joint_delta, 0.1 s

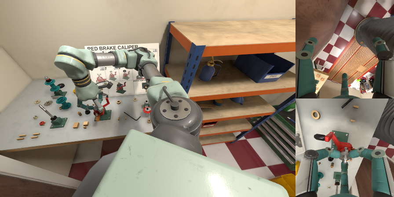R joints 78 59 -66 121 -135 133 93, 406 -298 92, -3 1 -100, -16 99 2, 24, tips 0 -20 131, 18 9 131, -18 9 132. L joints -9 118 29 124 -92 107 -81, 326 355 242, 0 0 -100, 0 -100 0, 142, tips 0 82 147, 71 -41 147, -71 -41 147. Torso joints 317. Base. Head -68 46. Camera 61 -82 503, 25 -64 -72, -93 -37 1

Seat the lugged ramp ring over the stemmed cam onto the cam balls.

R495500499500498496502480t500506496i491495495m509496494 L498501500499500499500500 B500500500 E500500
